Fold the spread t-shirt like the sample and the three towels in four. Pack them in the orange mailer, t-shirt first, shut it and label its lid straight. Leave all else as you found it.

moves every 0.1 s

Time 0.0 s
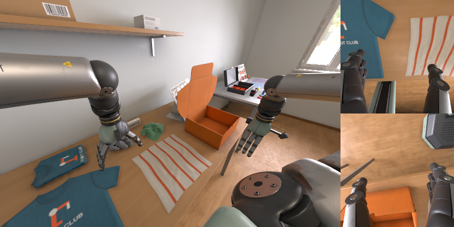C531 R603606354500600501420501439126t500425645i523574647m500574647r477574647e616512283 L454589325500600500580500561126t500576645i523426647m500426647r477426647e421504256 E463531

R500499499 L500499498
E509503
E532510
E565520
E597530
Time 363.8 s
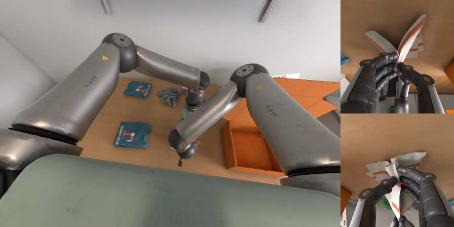C557 R521667303508593536402500521001t500492642i523509645m500511645r477510645e558558316 L526651323495597476598500479001t500508644i523492646m500489646r477493646e465545328 E507557

Ri500499500
Rt500503499m500497499r500499500
Ri500498500r500498500
hold
Rm500496499
Rt500503499
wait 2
Ri500499500r500499500
R500498498t500504499e501496501
R499493497499500500500e497486502 L500497500
R499486496498500501500m500495499e496475502 L500495502500501500500
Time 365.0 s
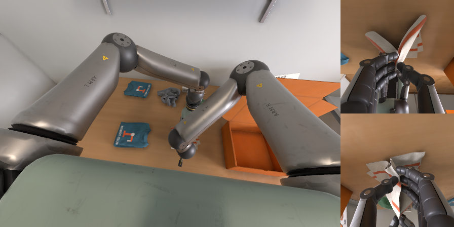C557 R520665303508593536402500521000t500493642i523507645m500511646r477508645e557556316 L526650324495597476598500479001t500508644i523492646m500489646r477493646e465544328 E507557

R499480494497501501500i500499500r500499500e501474500 L500492503
R499475493496501500500e507477501 L500489503
R499471495496500501500t500504498m500494498e513476500 L501486504
R500470496495499501500t500505498i500499500r500499500e518474498 L500487502500499500500
R501465498495495500500 L498482503500495500500
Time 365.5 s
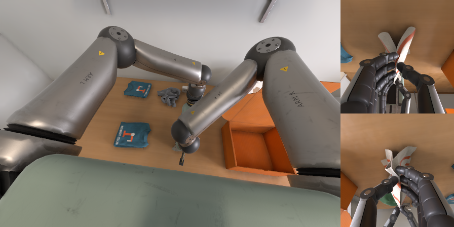C557 R520650300506596528402500520000t500493643i523506645m500511646r477508645e561541316 L526644326495597476598500480001t500508644i523492646m500489646r477493646e464541328 E507557

R502463500496491500500 L494479503500491500500
R503465501497489500500r500498499 L491480503500489500500t500498499m500503499
R503471502497489500500 L491483502500489500500
R503480503498487500500 L490487502500487500500
R503489503499486500500 L490491502500485500500
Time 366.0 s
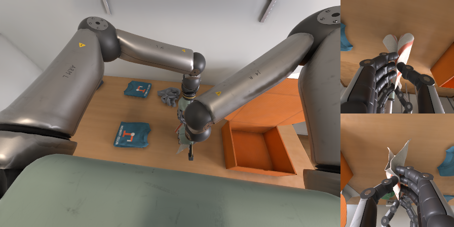C557 R522635302500597524400500498000t500493643i523505645m500511646r477507645e575528312 L521635328501597476600500502001t500508644i523492646m500489646r477493646e455537330 E507557

R502493503500485500500 L489494501500485500500
R501494504500484500500e521496494 L488495501500484500500
R502495505500484500500e522497493 L488495501500484500500
R502496505500484500500 L488495500500484500500
R502496505500484500500e526507493 L488496500500484500500
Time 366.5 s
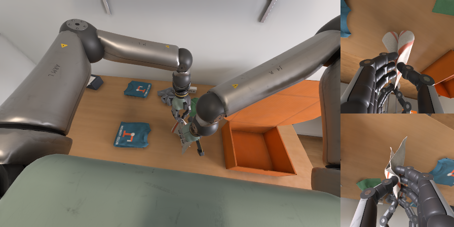C557 R523633305492597523405500468000t500494643i523505645m500511647r477507645e586526309 L515633329508597477595500532001t500508644i523492646m500489646r477493646e442538330 E507557

R502496506500484501500e526509492 L488496500499484500500
R503497507500484500500e524506492 L487496500500484500500
R503497507500484500500 L488496500500484500500
R502497506500484500500 L488497500500485500500
R502497507501484500500 L488498500500485500500
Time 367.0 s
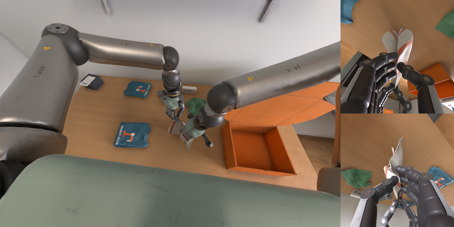C557 R524631309486597519419500441000t500494643i523505645m500511647r477507645e598529304 L509631330514597481581500559001t500508644i523492646m500489646r477493646e430540330 E507557

R502498507500484500500 L488498500500484500500
R502498508500484500500 L489497500500484500500
R501498509500484500500 L489498500500484500500
R500498509500484501500 L489498499500484500500
R499498510500484500500e506499496 L490498499500484500500
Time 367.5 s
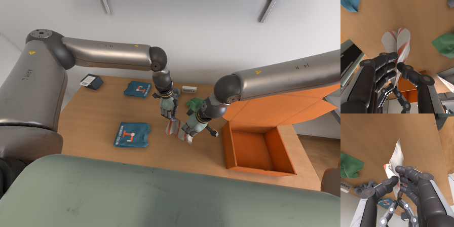C557 R525631313481597515439500421000t500494643i523505645m500512647r477507645e605531301 L504631330519597485562500579001t500508644i523492646m500489646r477492646e419543328 E507557

R498497511500484500500e502497498 L490498499500484500500
R497497512500484500500i500499500 L489498499500484500500
R496499512500484500500 L490498499500484500500
R495499513500484500500 L491499499500484500500
R495499514500484500500m500493498 L491499499500484500500
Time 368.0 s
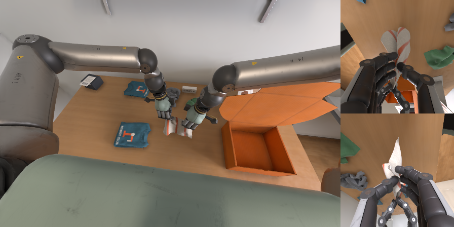C557 R523630322477597507468500405000t500494643i523505645m500512647r477507645e605530301 L498630331523597492532500595001t500508644i523492646m500489646r477492646e411544325 E507557

R495499513501485501500 L491499499500485500500
R496499511501487501500 L492499498500487500500
R497499509500490500500 L494499498500490500500
R498499506500493500500 L497499498500493501500e497497500
R499499503t500505498 L498499499
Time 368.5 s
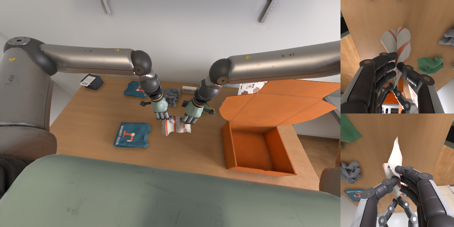C557 R521630327476597503487500401000t500494643i523504645m500511647r477507645e603530302 L495630330524597497513500599001t500508644i523492646m500489646r477492646e407545323 E507557

Rr500499500 L500499499
hold
hold
hold
Rr500499500
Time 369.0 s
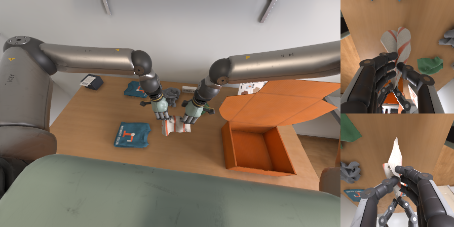C557 R521630327476597503487500401000t500494643i523504645m500512647r477506645e602530302 L495630331524597497513500599001t500508644i523492646m500489646r477492646e407545323 E507557

hold
R501499499 L501499499
hold
hold
L500499498
hold
